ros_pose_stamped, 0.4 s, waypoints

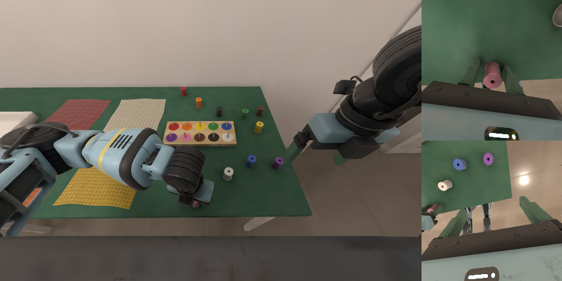R 362 -236 200, 0 0 -100, 0 -100 0, 110. L 328 51 16, 0 0 -100, -28 -96 0, 48. Base. Head 0 52. Camera 197 0 481, 62 0 -79, 0 -100 0
right_pose: {position: {x: 0.3620, y: -0.2357, z: 0.1999}, orientation: {x: -1.000, y: 0.000, z: 0.000, w: 0.000}}
right_gripper: {position: 0.1100}
left_pose: {position: {x: 0.3278, y: 0.0509, z: 0.0163}, orientation: {x: 0.990, y: -0.142, z: 0.000, w: 0.001}}
left_gripper: {position: 0.0482}
base: {forward: 0.0000, left: 0.0000, turn_left: 0.000}
head: {pan: 0.001, tilt: 0.906}

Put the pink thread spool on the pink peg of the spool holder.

left_pose: {position: {x: 0.3278, y: 0.0509, z: 0.0164}, orientation: {x: 0.990, y: -0.142, z: 0.000, w: 0.000}}
left_gripper: {position: 0.0422}
base: {forward: 0.0001, left: 0.0001, turn_left: 0.000}
